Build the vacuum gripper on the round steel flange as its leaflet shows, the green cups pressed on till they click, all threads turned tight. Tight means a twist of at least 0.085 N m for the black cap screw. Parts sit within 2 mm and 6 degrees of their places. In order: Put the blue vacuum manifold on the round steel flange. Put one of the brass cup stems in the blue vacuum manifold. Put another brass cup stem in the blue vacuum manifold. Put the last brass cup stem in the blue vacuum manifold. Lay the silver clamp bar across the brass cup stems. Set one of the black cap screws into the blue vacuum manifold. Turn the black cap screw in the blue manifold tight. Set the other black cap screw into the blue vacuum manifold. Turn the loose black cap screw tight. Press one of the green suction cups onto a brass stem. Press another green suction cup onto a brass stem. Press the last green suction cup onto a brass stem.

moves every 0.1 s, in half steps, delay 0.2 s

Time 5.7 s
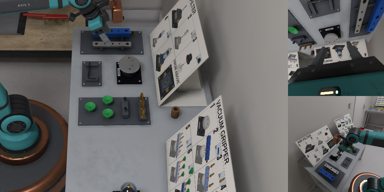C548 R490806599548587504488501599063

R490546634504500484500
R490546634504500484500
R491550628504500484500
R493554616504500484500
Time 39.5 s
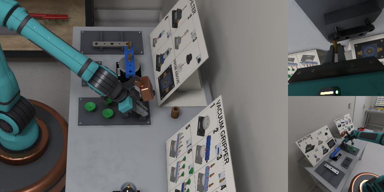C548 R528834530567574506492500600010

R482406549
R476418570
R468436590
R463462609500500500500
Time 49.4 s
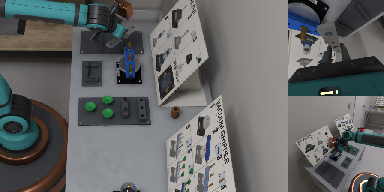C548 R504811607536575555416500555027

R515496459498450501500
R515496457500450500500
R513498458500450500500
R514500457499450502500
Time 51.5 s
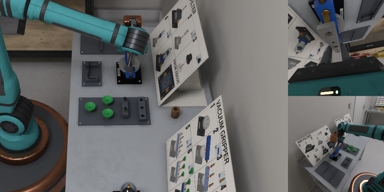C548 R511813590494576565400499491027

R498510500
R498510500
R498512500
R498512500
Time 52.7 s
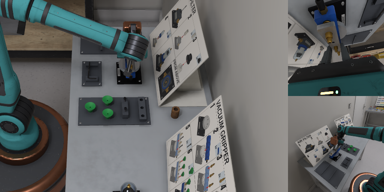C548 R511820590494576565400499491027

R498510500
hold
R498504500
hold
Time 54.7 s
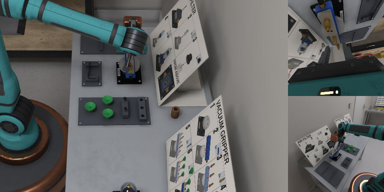C548 R511812588497577563400499497039

R502500460480546503500
R502502460478546504500
R501502457478548504496
R500502457479546505500
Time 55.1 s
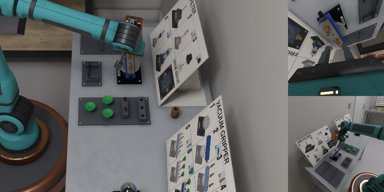C548 R512812582510584554402499520039

R499502456479546507496
R498502458480546508500
R497502457480546509500
R497502458481546511500
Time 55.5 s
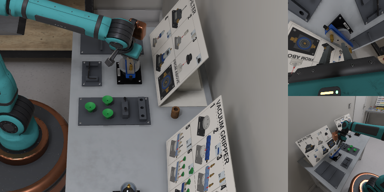C548 R512812574520590538413499549034

R496502457483546514497
R494502459484546515500
R493500458486548515500
R493500459486546514500
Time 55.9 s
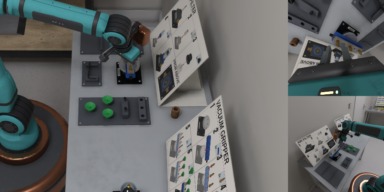C548 R512813567522594525426499567031

R493500459485546516497
R493502460487546517500
R494502459489546519500
R492506458492546518500
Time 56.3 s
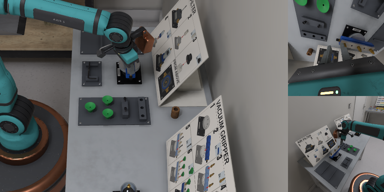C548 R511813561518598512447500585028

R489512459491544518500
R490526457493540517500
R491544457494534517500
R494558455496528513500
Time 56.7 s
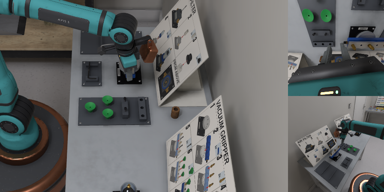C548 R510815554509600503471500596028

R493564456497524512500
R492554464499518508500
R494540475499514506500
R496522485
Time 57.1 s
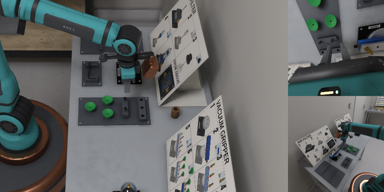C548 R509826546501600501488500599028

hold
hold
hold
R498502502
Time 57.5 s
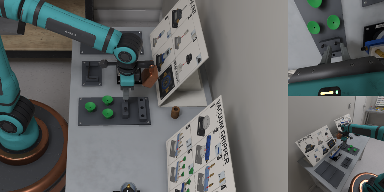C548 R508829544500600500492500600028

R498508502
R498518502498500500500
R498522500
R498522500
R496518500
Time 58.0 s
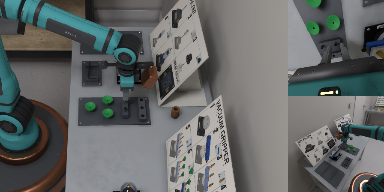C548 R508831544500600500492500600028

hold
hold
hold
R500498500500500500472
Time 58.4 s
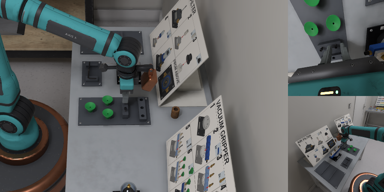C548 R508834544500600499492501600028

hold
hold
hold
hold
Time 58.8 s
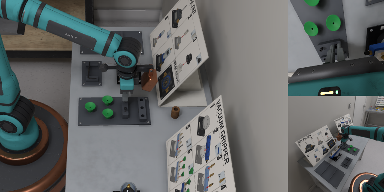C548 R508834544500600499492501600008

hold
R498492502
R498484502
R498468502
R498452504
R497432512
R498416524
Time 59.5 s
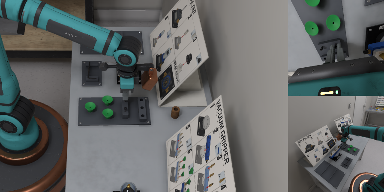C548 R508832544500600499492501600008

R496408544
R497410560
R493428584
R491450604
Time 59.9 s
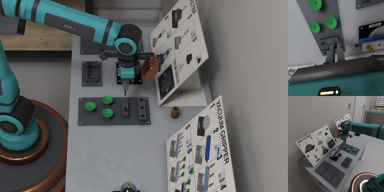C548 R508818548500600499492501600008

R488472621
R485484631
R485492635
R485494635
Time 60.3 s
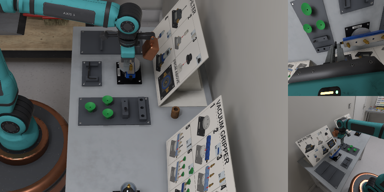C548 R507810565500600499492501600008

R492496624
R501498608
R513500579
R522502554
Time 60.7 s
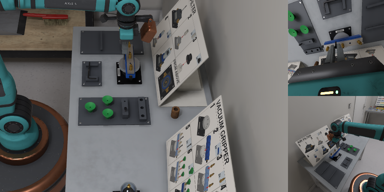C548 R505809584500600498491502600008

R524502530
R519502514
hold
R504498502
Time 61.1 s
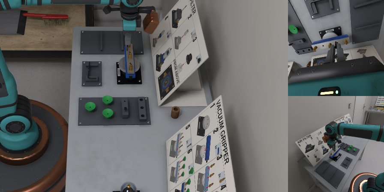C548 R508809595500600499492501600008

hold
hold
hold
hold
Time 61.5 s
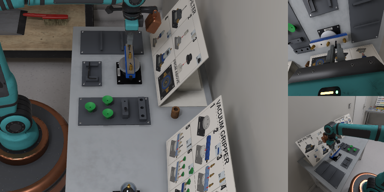C548 R510809596500600499492501600008

R498502498502502500500
R500504498
R500508498504502500500
R500510498
R500512498
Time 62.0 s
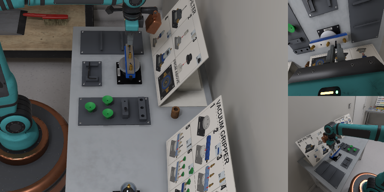C548 R510810596499600500492500600008

R498514498502500500500
R498514498
R498514500
R498512500
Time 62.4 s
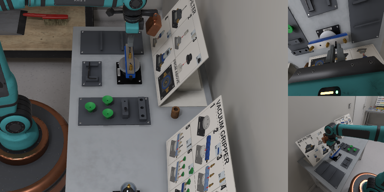C548 R510812596499600502493498600008

R498512500
R498512500
R498512498
R498514500
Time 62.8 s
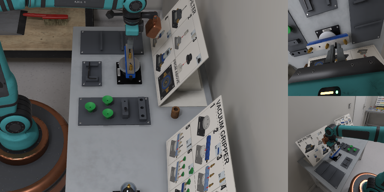C548 R510815596499600502493498600008

R498514500
R498514500498502498500
R498512500
R498512500
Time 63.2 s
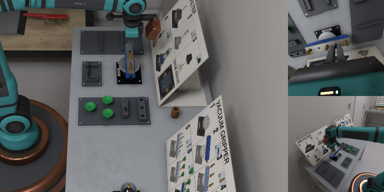C548 R510818596499600502493498600008

R496512500498500500500
R498512498
R498510498498500500500
hold
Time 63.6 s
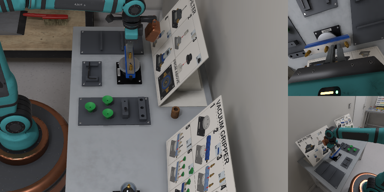C548 R510820596500600501493499600008

hold
hold
R498500500500542500500
R498500500500582500500
R498500500500616500500
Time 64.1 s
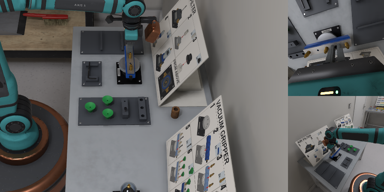C548 R510821596500600500493500600008

R498500498498626500500
R498500499498630501500
R497500499498630501500
R499500498500630500500
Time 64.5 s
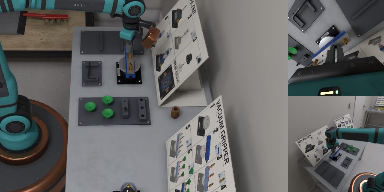C548 R510821596500600500553500585008

R499500499500630500500
R498500499500630500500
R498500499499630502500
R498500500500630502500
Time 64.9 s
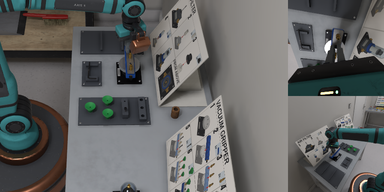C548 R510821596500600500593500536008

R498500500500630502500
R500500500500630500500
R500500500500624500500
R500500500500590500500
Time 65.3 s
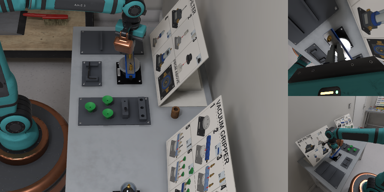C548 R510821596500600500593500464008

hold
hold
hold
hold
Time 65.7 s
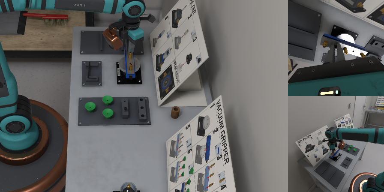C548 R510821596500600500560500420008

R498498499
hold
hold
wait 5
R498498499500500500510
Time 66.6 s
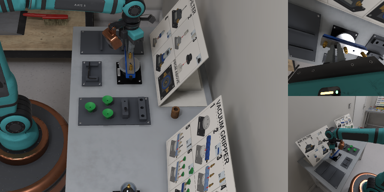C548 R510821596500600500558500419008

R498498499500500500509
hold
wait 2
R497498500500472500500
R500500500500430500500
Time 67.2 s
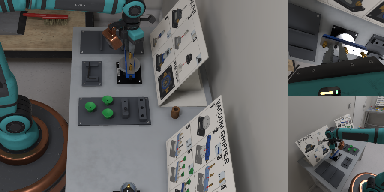C548 R510821596500600500558500419017

R500500500500390500500
R500500500500368500500
R497498500502360499500
R497498499502360499500
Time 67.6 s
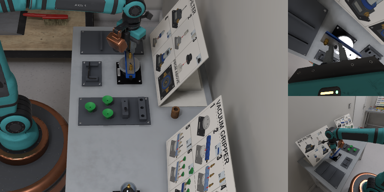C548 R510821596499600500585501448017

R498498499501360498500
R498498500500360498500
R498498500500360498500
R498498499500360500500
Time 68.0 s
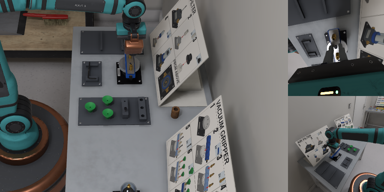C548 R510821596500600500594500535017

R498498499500360500500
R499500499500358500500
R497498500502358499500
R498498501502360499500
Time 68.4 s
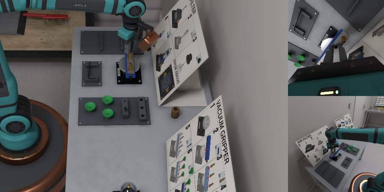C548 R510821596499600500549500587017

R498498500502360500500
R498498500500360498500
R498500500500360498500
R498498499501360498500
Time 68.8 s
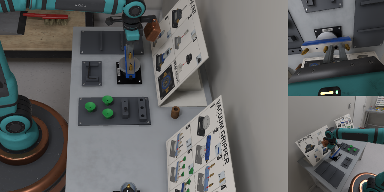C548 R510821596499600500462500592017

R498498499500360500500
R499498499500360500500
R499498498500360500500
R498498501500358500500
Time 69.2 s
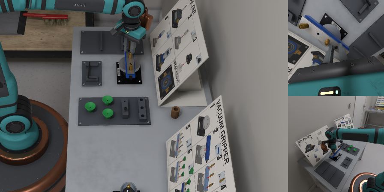C548 R510821596500600500411500546017

R498498500500358500500
R498498500500360500500
R498498500500360502500
R498498499500360500500
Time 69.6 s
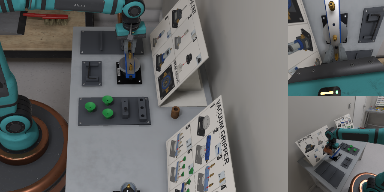C548 R510822596500600500409500458017

R498498499500388500500
R499498499500430500500
hold
hold
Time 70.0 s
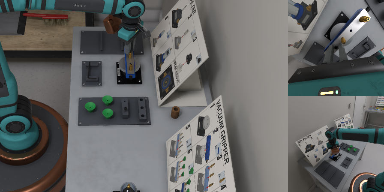C548 R510822596500600500452500412017

R498498501
hold
R498498501500502500483
hold
hold
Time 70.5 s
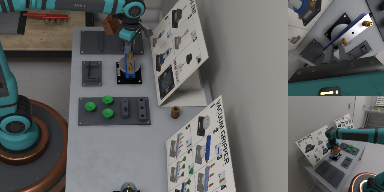C548 R510822596500600500459500409017

hold
R497498499500510500500
R497498499500548500500
R497498499500592500500
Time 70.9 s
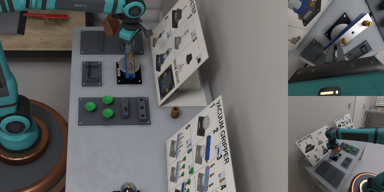C548 R510822596500600500458500409008

R497498499500624500500
R499498498500636500500
R499498499500640500500
R498498499500640500500
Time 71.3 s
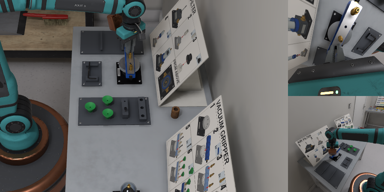C548 R510822596500600500414500449008

R498498499500640500500
R498498500500640500500
R500498500500640500500
R500498500500640500500
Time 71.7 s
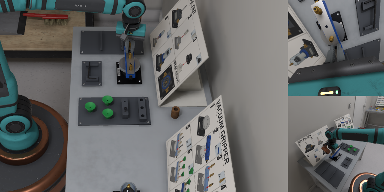C548 R510822596499600500401499516008

R500498500499640498500
R500498500499640498500
R500498500498642499500
R500498500498642499500
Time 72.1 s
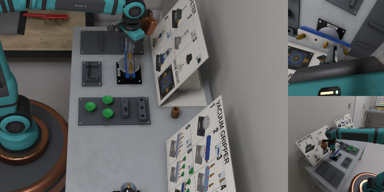C548 R510822596499600500443499582008

R500498500498640499500
R500498500498640500500
R500498498500640500500
R499498498500640500500
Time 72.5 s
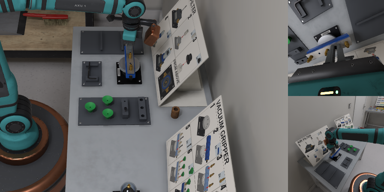C548 R510822596499600500520500598008

R499498498499640498500
R499498498497640500500
R498498499497640500500
R498496499499642502500
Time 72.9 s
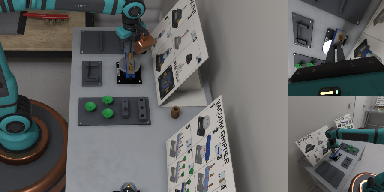C548 R510822596500600501590500544008

R499496498500642500500
R500496498500640500500
R500496498500640500500
R499496498500630500500
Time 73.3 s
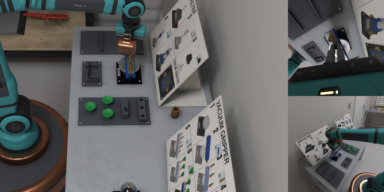C548 R510822596500600500597500475008

R499496498500592500500
hold
hold
hold
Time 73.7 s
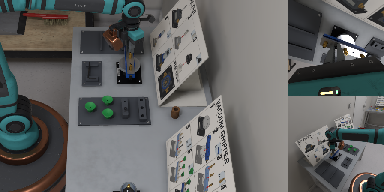C548 R510822596500600500559500419008

R498496499500500500500
hold
R498496499500500500510
R498496499500500500509
hold
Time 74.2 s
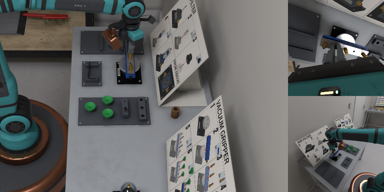C548 R510822596500600500558500418014

R498498499500472500500
R498498499500428500500
R498498499500388500500
R497498500500366500500
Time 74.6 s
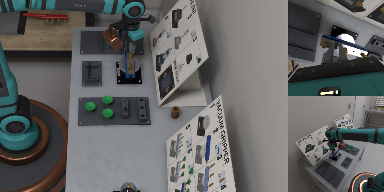C548 R510822596500600500563500422017

R498498501500360500500
R498498501500360500500
R498498500500360500500
R498498498500360498500
